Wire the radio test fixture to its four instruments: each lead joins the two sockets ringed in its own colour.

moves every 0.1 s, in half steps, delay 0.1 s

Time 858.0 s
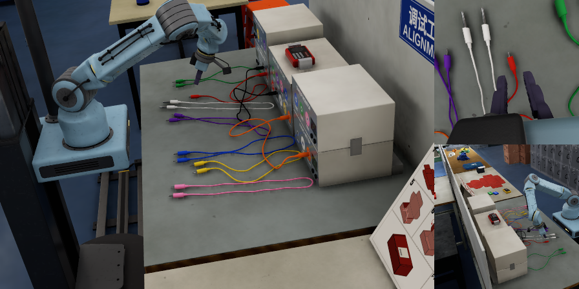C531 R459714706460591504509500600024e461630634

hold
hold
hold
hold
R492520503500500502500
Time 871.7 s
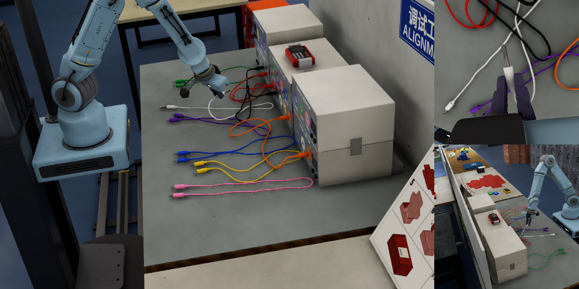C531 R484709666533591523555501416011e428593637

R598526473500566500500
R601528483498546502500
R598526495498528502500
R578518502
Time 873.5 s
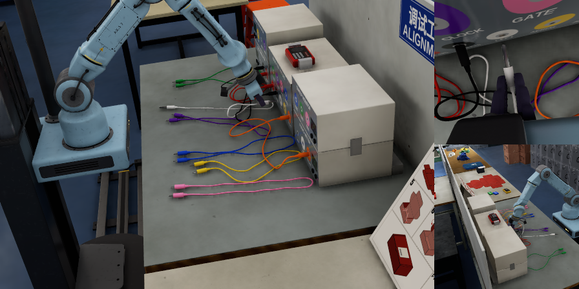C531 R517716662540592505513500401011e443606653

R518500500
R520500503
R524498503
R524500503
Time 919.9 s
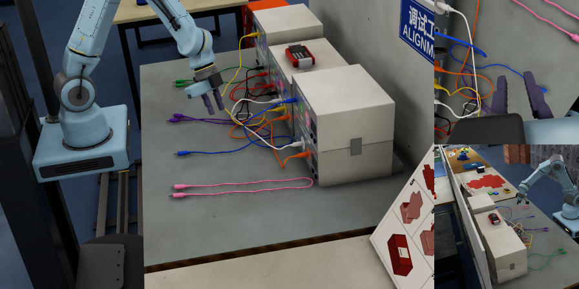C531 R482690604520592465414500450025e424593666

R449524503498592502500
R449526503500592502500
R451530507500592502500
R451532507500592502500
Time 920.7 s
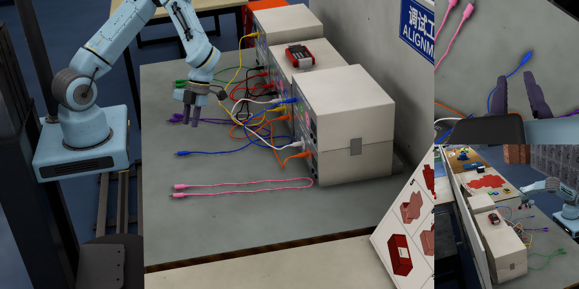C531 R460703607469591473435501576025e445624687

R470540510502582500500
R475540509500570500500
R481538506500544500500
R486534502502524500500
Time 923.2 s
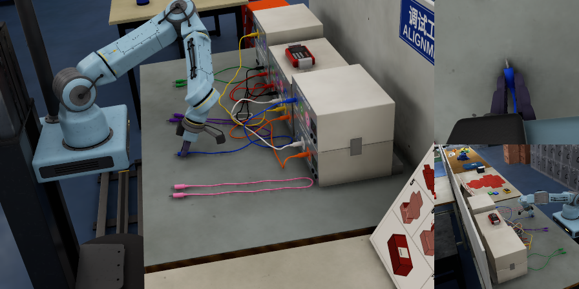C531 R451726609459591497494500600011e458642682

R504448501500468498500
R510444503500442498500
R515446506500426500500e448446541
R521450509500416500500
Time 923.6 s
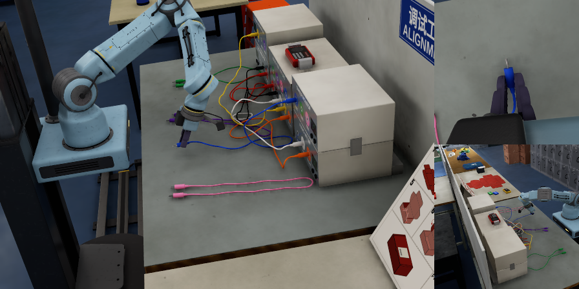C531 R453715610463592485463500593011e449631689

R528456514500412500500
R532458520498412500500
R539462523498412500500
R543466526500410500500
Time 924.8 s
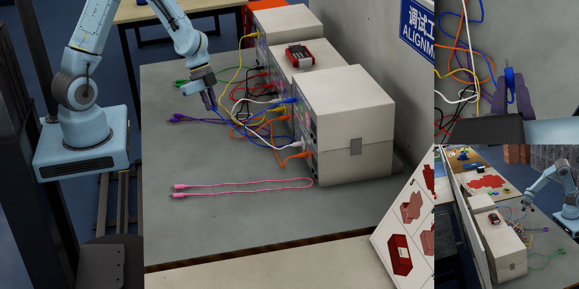C531 R482696626529591471431499428011e417590667

R547492526500430500500e504484424
R551496527500436500500e514496439
R557498526502436498500e522504440
R573502528502438498500e540516443
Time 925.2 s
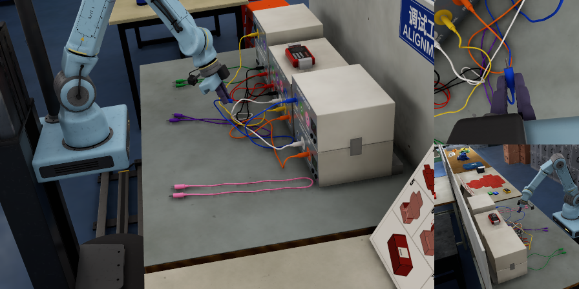C531 R493695632539592490477499403011e420589653

R594508533500440500500e560530447
R605516530500458500500e571544467
R596520521502484500500
R575518514
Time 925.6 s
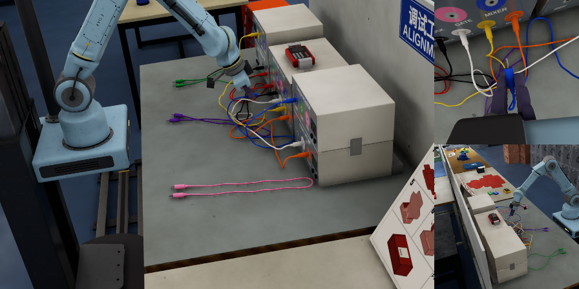C531 R513697638540592505513499401011e433597646

R556518507
R528510502
hold
R500500500
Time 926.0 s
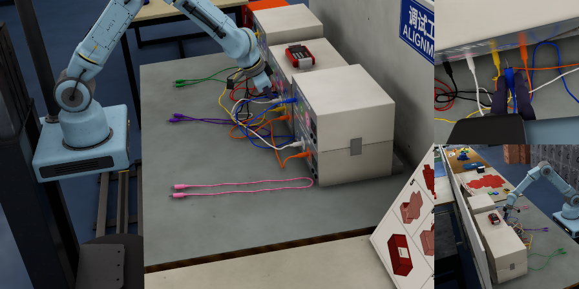C531 R523700640540592505513500401011e439602647

hold
hold
R508500501
R518498500
R522498501
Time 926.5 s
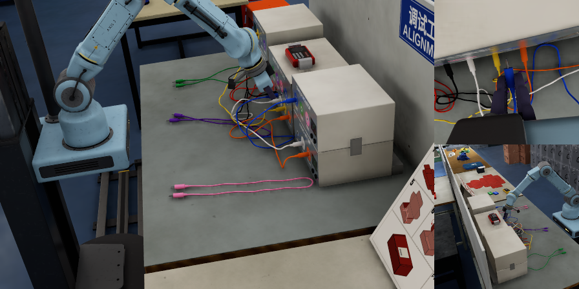C531 R525700640540592505513500401011e440602648

R520500503
R520500503
R522500503
R524500503
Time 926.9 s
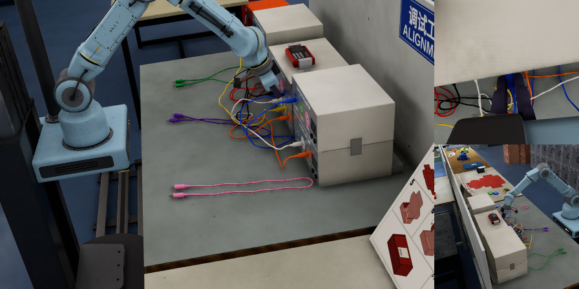C531 R529700641539592505513500401011e443605649

R524500503
R520500503
hold
hold
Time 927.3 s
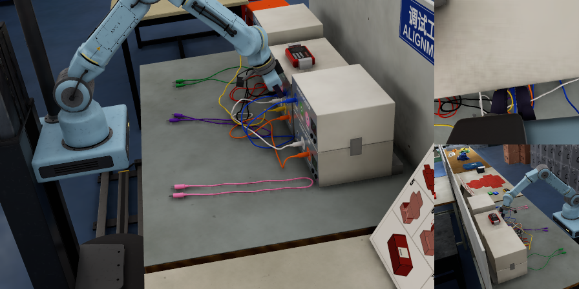C531 R530700641538592505513500401011e444606649

R508500501
R498500500
hold
R496498499
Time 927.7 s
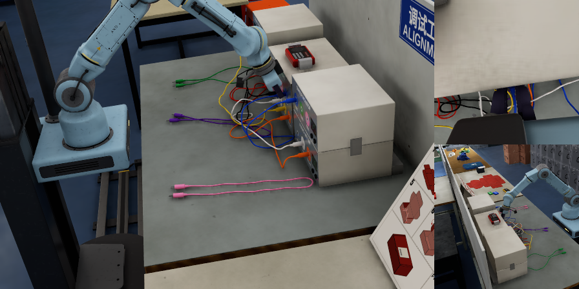C531 R530700641540592505513500401011e443605649

hold
hold
R496498499500500500513
hold
hold
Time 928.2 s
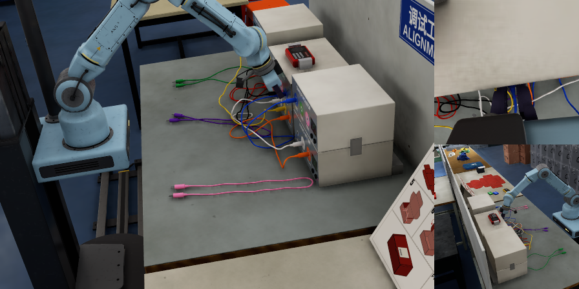C531 R529699641540592505513500401023e443605649

hold
hold
hold
R488488498
R472476500
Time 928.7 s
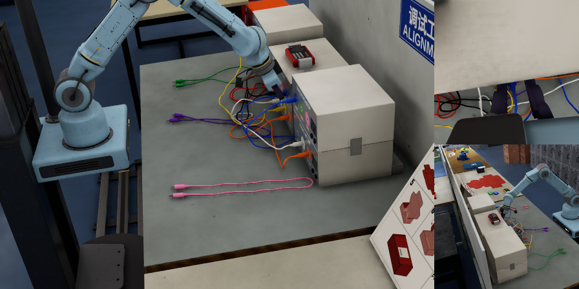C531 R528699641540592505513500401025e441604649

R445472503
R421474504500502500500
R398482509500508500500
R385492513500516500500
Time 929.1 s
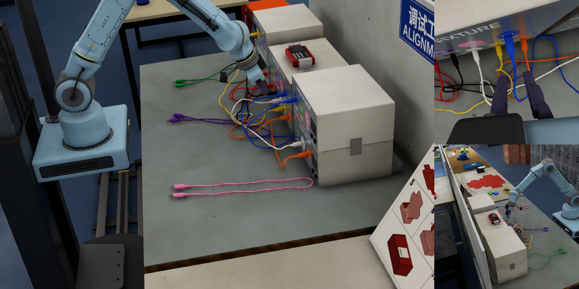C531 R512693642540591504510500401025e429594649

R401500513500532502500
R424504510500546502500
R436508510500554502500e461490563
R445508507500556502500e469496564
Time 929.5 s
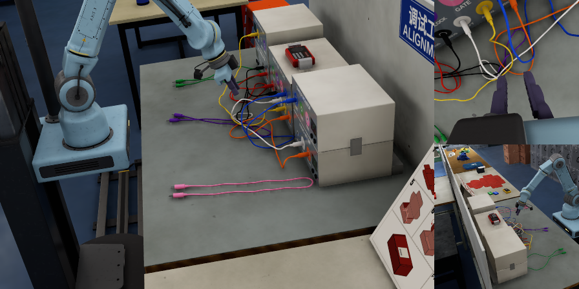C531 R493693644539592492480500402025e417588659

R455508506500558502500e476504571
R458508509500558502500e480510576
R457508506498562500500e481518582
R458508509498568500500
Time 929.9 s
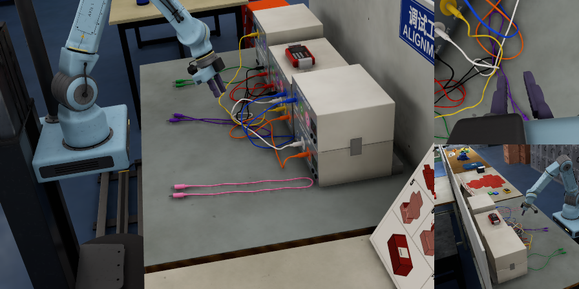C531 R483695645532592476440500420025e412590675

R454510510498576502500
R452510512500582502500
R448510515500588502500
R447512517498588502500
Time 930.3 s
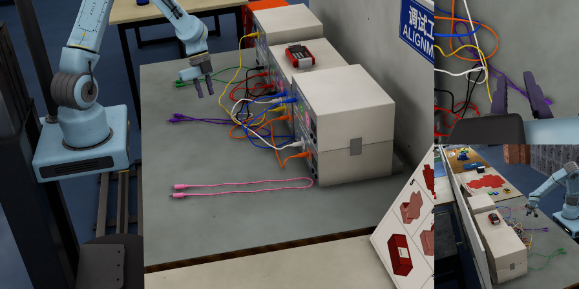C531 R472696648512592462405500470025e409599696

R449514517498588502500
R449516521500590502500
R448518523500590502500
R450518524500588502500
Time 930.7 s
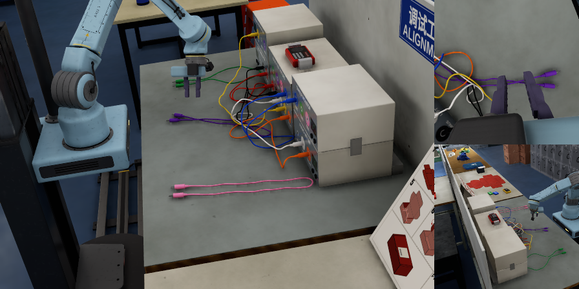C531 R461699652485591462407500536025e410611710

R452520526500590502500
R454522526502590500500
R458526527502590500500
R458530527500590502500
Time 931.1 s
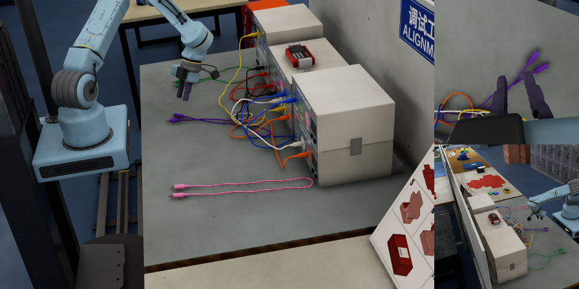C531 R451704658465592480450500587025e414619715

R464532525500586502500
R471532522502576502500
R476532517502558500500
R481536509500536500500
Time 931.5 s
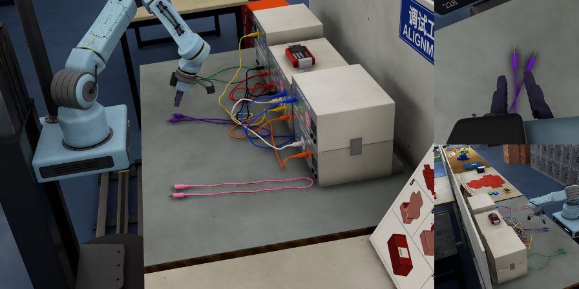C531 R444712663459591502506500600025e419627717

R487528504500516500500
R494514501
hold
R500500500
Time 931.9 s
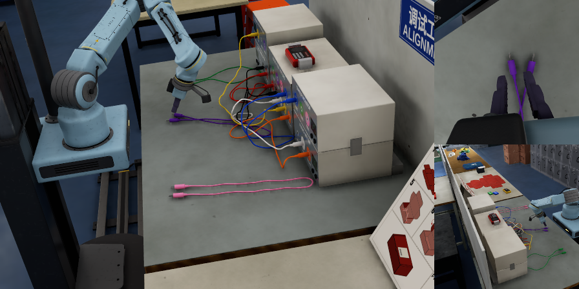C531 R442715663460591505513500599025e420630718

hold
R498510500500500500495
R494530503500498500500
R493542505
R494542503500498500500
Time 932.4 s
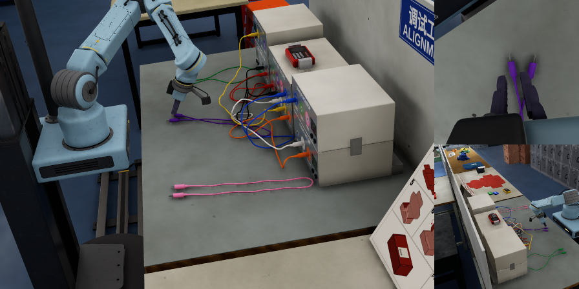C531 R441720664459591505512500599020e422635720

R498534502
R500526502
R500516500
hold
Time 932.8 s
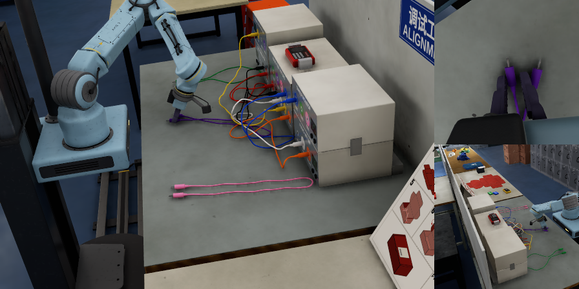C531 R441726664459591505511500599020e424639721

R500506500500500500481
hold
hold
hold
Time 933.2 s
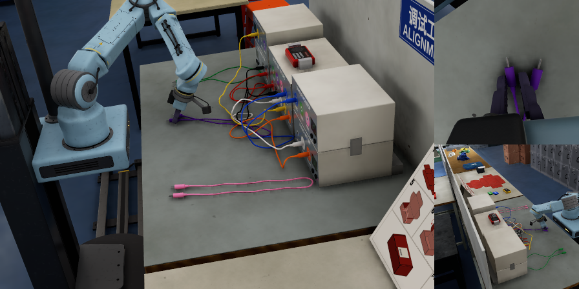C531 R441726664459591505512500599013e424639721

hold
hold
hold
hold
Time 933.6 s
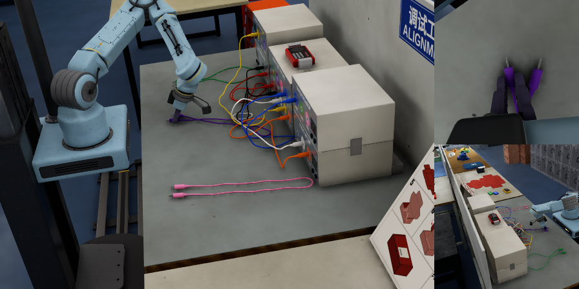C531 R441726664459591505512500599012e424639721

R500486500500496500500
R500464498500488500500
R504448497500464500500
R511444495500440500500
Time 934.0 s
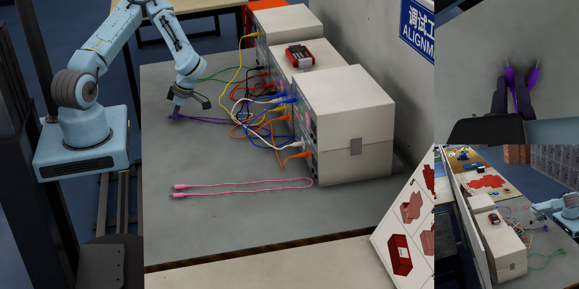C531 R441720664459591500499499600012e420633721

R519446494500420500500
R523452491500412498500
R533454492500408498500
R539458495498410500500
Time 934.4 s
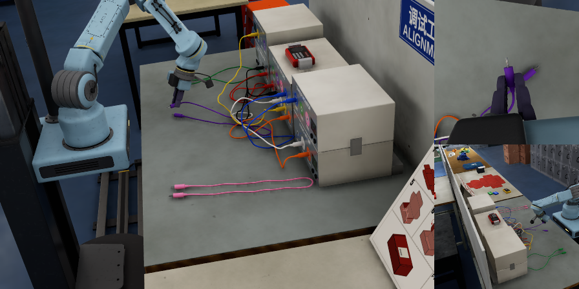C531 R446708662468592476439499579012e408621719

R547464496498408500500
R549470496500410498500
R555472497500408498500
R555476499500410500500
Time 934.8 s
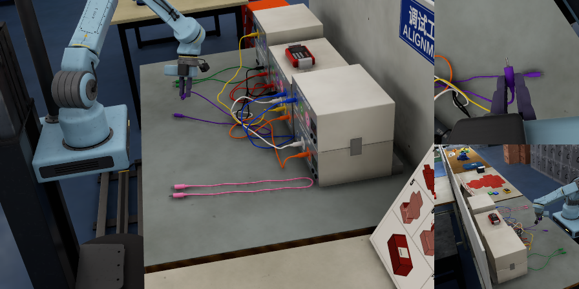C531 R458701662492591460402500521012e401611714

R558478502500410500500
R560480504500408498500
R558486506500410498500
R558488506502412498500
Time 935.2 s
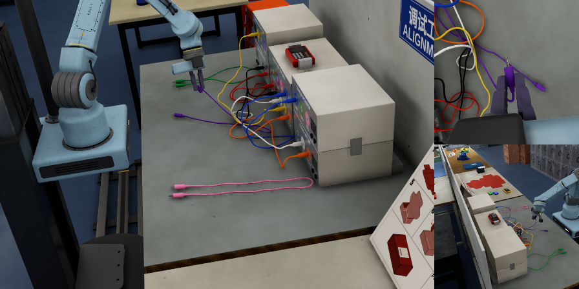C531 R471697663519591463412499453012e400600702

R556490505502416498500
R552492507500424498500
R549496509500430498500
R547498508502436500500e536480424
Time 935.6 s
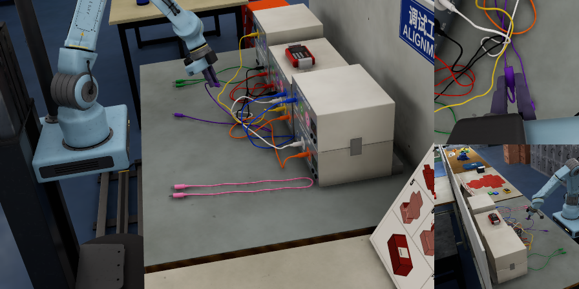C531 R482695665536591480453499412012e406591683

R550496507502438500500e540488431
R557498510500442500500e545496435
R567504511500448500500e554508441
R573506512502452500500e560516447
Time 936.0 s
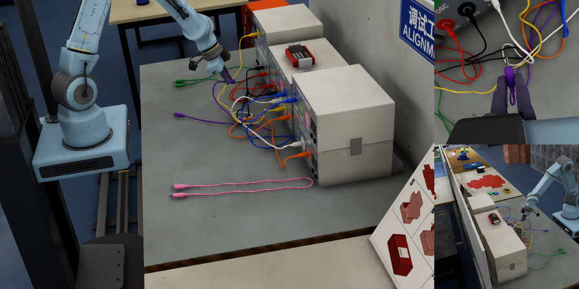C531 R495695667541591497496499400012e417590669

R583510511502464498500e565528466
R593516511502480498500e572542491
R585520511e564546507
R563518509e547538508
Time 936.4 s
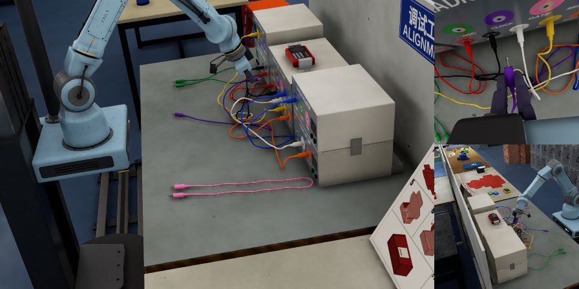C531 R514698669541591506514500401012e431598666

R534512505
R514506502
hold
hold
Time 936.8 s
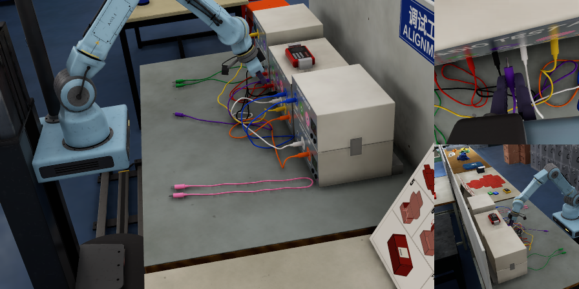C531 R519700670541591506514500401012e434601667

R500500500
R508498501
R518496502
R522498503
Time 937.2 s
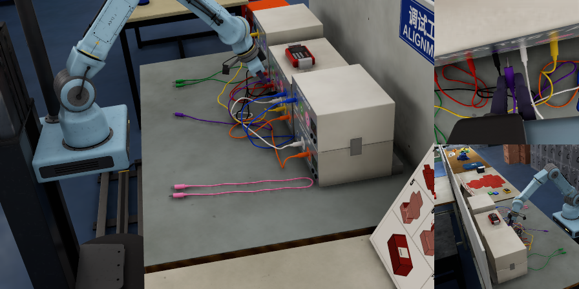C531 R520699670541591506513500401012e435602667

R522500503
R522500501
R524500501500500500500
R524500503
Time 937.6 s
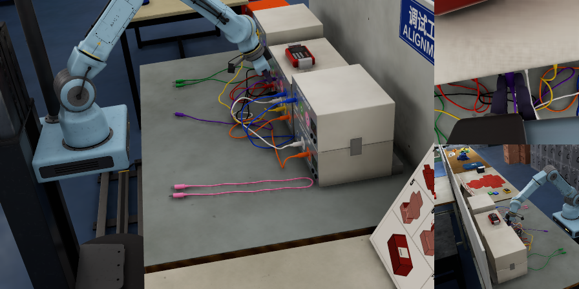C531 R524699670540592506513500401012e438605668

R526500503
R522500503
hold
hold
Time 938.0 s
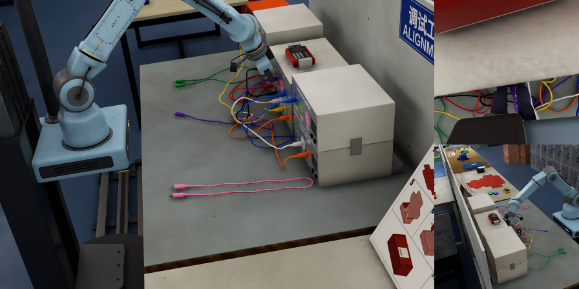C531 R525699671539592505513500401012e438606669

R508500501
R498500500
R496500499
hold
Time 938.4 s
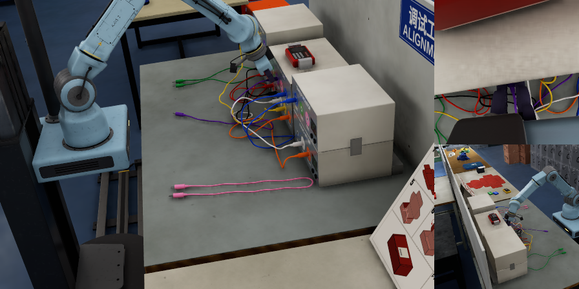C531 R525700671541591506513500401012e438605668

hold
R496498499500500500512
hold
hold
hold
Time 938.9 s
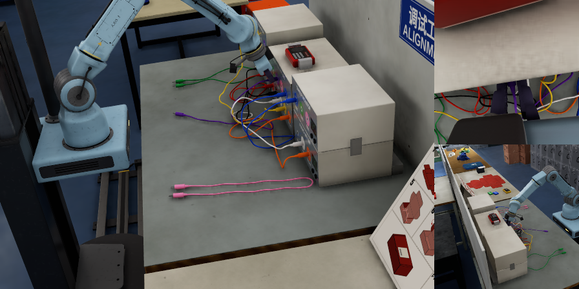C531 R525699671541591506513500401024e437604668

hold
hold
R486488498
R470476498
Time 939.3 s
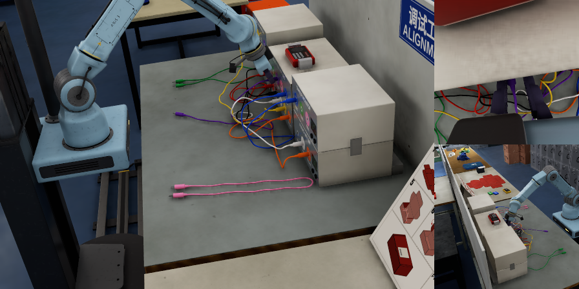C531 R524698670540591506513500401024e436603668

R442470496
R416474497
R392482496500490500500
R381492496500478502500
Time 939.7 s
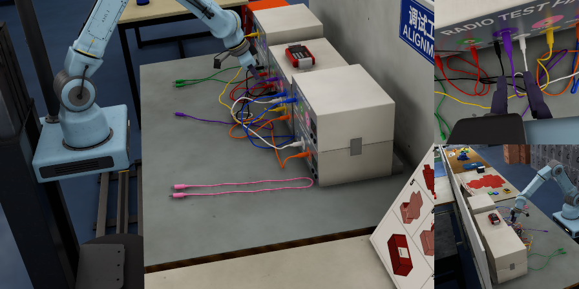C531 R506693670541591507516500401024e423593664

R399500499500464502500
R423504504500454500500
R435506503500448500500
R445506503500448500500e488490442
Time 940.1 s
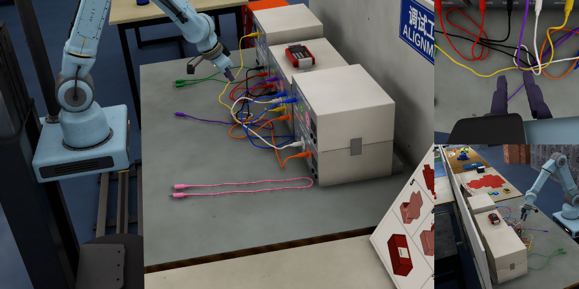C531 R487693670536591519546500411024e415586650

R451508504500446500500
R455508504500444500500
R451510504500436500500
R443512506500422500500
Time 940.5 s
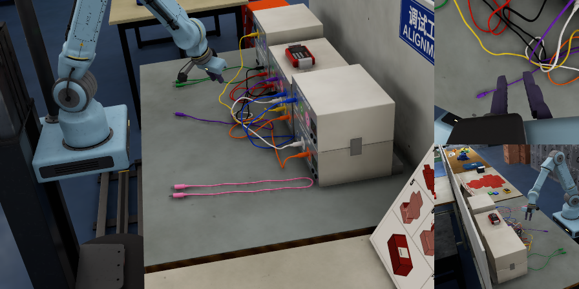C531 R476695671525591532580500439024e414585639

R437516506500412500500
R433518505502408502500
R435522505502408502500
R437526504500408500500
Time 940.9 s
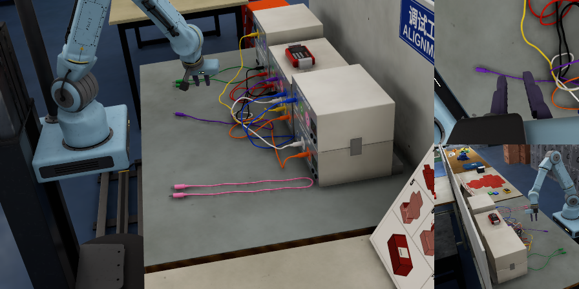C531 R462699672498591541600500503024e417588630

R439530502500410500500
R443534502500410500500
R449540501500414500500e546528504
R458542500500422502500e547528512
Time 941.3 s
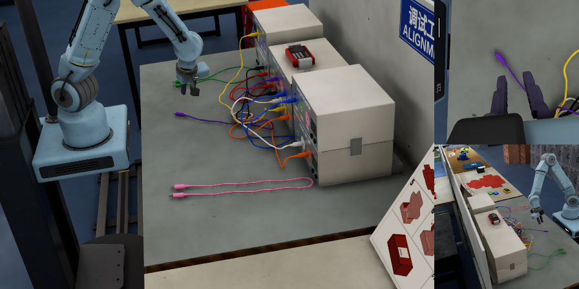C531 R450707673474592531576500565024e426593628

R468542500500440502500e545528512
R480538499500466500500e537524507
R486530498500484500500e526518505
R494514499
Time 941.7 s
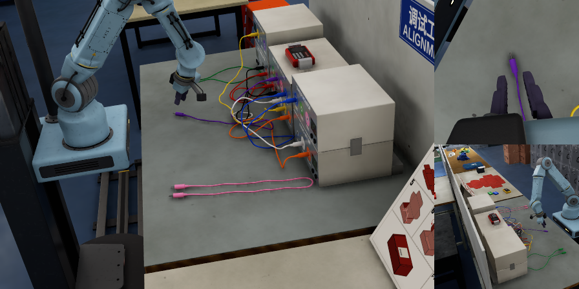C531 R444715673465591521552501585024e434598630

hold
hold
R501522504502496500500
R503542506502492500500
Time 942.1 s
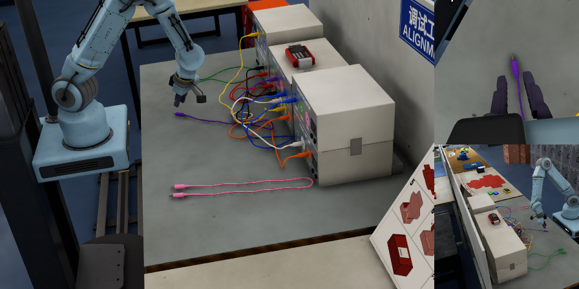C531 R444717673465591521551500586024e436600630

R503546506500494500500
R501538506
R501530504
R502520502
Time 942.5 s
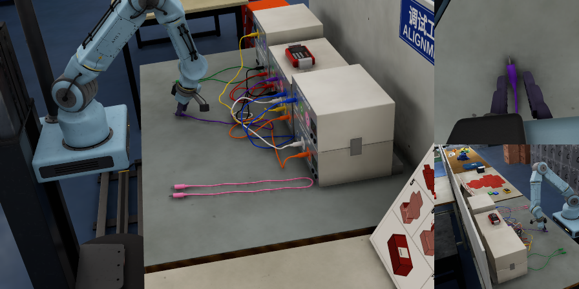C531 R445726674464591520549500587024e443606632

R500508500
R500502500
hold
R500500500500500500490
R500500500500500500490
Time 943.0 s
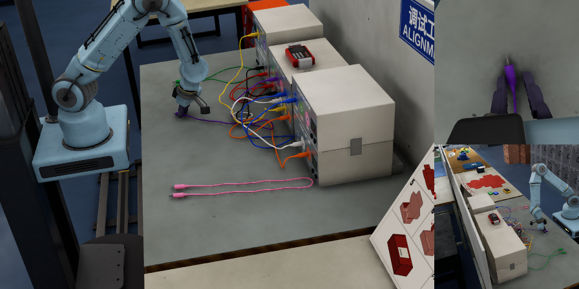C531 R445727674464591520549500587024e444607632

R500500500500500500477
hold
hold
hold
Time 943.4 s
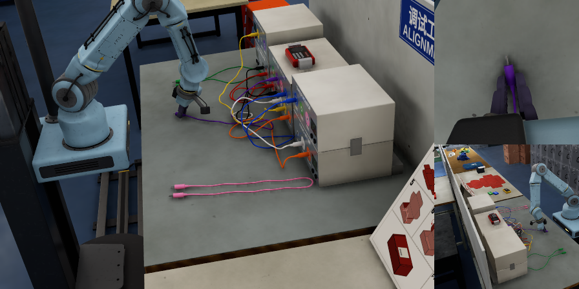C531 R445727674464591520549500587012e444607632

hold
hold
hold
hold
R500480500
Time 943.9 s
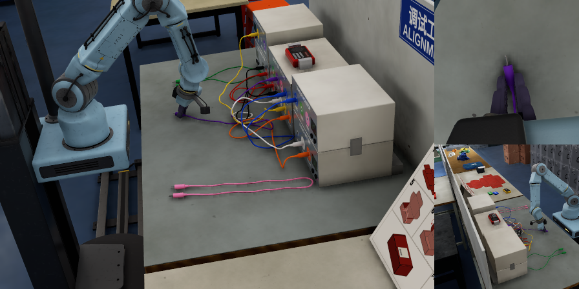C531 R445727674464591520549500587012e444607632

R502458502500508500500
R507438511500532500500
R513432520500556500500
R520428531500574500500
